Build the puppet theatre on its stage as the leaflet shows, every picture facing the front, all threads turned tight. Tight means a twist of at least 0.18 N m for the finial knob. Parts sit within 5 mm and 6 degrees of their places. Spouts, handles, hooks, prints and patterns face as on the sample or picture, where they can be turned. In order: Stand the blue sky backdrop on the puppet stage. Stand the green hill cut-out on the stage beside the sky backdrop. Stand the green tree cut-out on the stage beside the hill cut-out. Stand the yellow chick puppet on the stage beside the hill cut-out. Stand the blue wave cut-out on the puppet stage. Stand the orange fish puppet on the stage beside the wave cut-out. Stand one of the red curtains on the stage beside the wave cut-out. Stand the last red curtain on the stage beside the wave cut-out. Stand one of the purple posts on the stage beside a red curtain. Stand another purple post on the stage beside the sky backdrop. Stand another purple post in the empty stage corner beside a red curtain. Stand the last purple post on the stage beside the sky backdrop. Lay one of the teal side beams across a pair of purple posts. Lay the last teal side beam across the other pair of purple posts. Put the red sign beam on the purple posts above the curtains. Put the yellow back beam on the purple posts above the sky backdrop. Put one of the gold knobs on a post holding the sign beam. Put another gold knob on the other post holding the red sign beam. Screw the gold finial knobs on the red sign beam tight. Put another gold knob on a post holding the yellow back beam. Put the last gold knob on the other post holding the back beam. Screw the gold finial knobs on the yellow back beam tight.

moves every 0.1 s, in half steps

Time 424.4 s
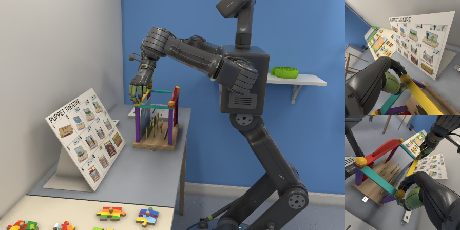C519 R470596648500600500502500400019t515530624i524564625m506564625r490540562l479540556e535547698 L462596580499600500544501590017t514469624i524436625m506437625r490460562l479460556e487528532

Ri499492498r500500497l500500498 Lm499512495r500500497l501499498
R503498497 Lr500500497l500500498
Rt501517495r500501497l500501498
Lr499499498l500500498
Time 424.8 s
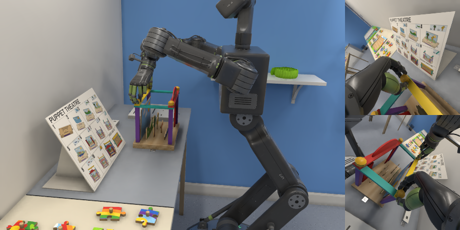C519 R470596648500600500502500400019t515530624i524563625m506564625r490540559l479540554e535547698 L462596580499600500544501590017t514468624i525436625m505437625r491460559l479460554e487528532

hold
Rr499501499l500501498
Lt504474490r500499499l500499499
R503500497501510501500 L501500499500510500500
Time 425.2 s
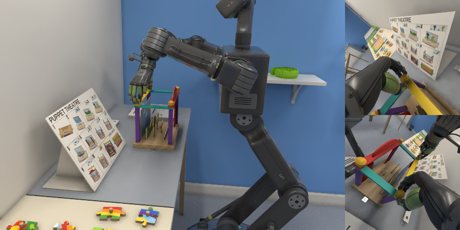C519 R470596648500600500502500400019t515530624i524563625m506564625r490541557l478541551e535547698 L462596580499600500544501590017t514468624i525436625m505437625r490459557l479459552e487528532

R503500497501530501500r500502499 L503500497500528500500
R503502497500550500500t501519494 L503500497501550501500r500499499l500500499
R501502499500570500500t502521493i498491497m499489495 L503502497501570501500e502484456
R501502499500580500500t503524492i498490497m499487495 L503502497500578500500
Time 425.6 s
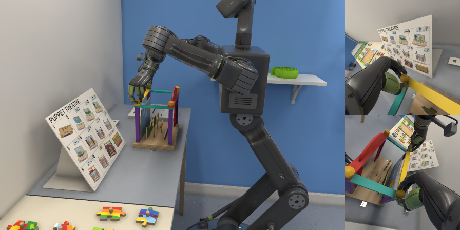C519 R470596648500600501467501406018t513530624i524562625m506564625r490543556l478542551e543548701 L462596580499600500573501569017t515469624i525436625m505438625r490458556l478459551e487525525

R501504499500584500500t504525491m499486494 L503502497499582499500
R500502497500580500500t505525491 L503502497500578500500t502475490i497515495m501510496r500499499e503494433
R500502497500570500500 L503502497501570499500
R500502497499550501500 L503502497500550500500
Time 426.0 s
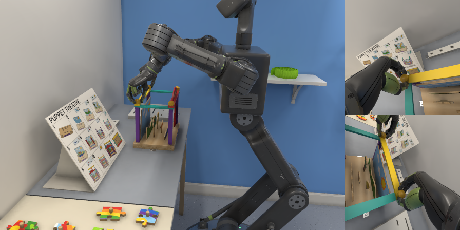C519 R469596648500600500421500439017t513530624i524562625m506564625r490543556l478542551e552547704 L462596580500600501599500517017t516469624i524436625m506438625r490457556l478459551e488524511

R501502499500524500500 L503502497500524500500
hold
L503502500
R501502499500500500500
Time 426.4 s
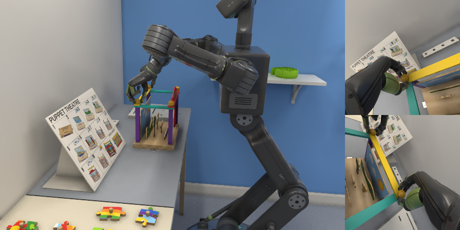C519 R469596648499600500415499448017t514530624i524562625m506564625r490543556l478542551e552547704 L462596580499600500600501506017t515469624i524436625m506437625r490457556l478459551e488524508

hold
hold
R501502499501520499500 L503502497501518499500
R501502499501542499500 L503502497500540500500
R503502497501560499500 L503502497500558500500e508508448
